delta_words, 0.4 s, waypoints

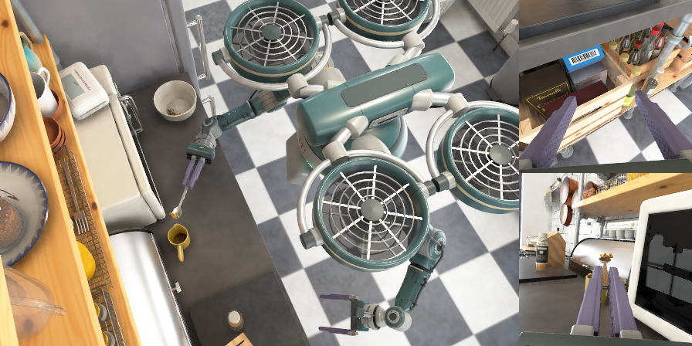R -204 1234 511, -25 -21 -95, -97 -3 26, 8. L 204 1395 161, -78 61 14, 8 -13 99, 80. Camera 2260, 1 91 41, 100 -1 0

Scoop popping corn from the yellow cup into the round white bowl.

R right 18 up 6 away 94 tipaway 2 cw 9 close 8 L right 0
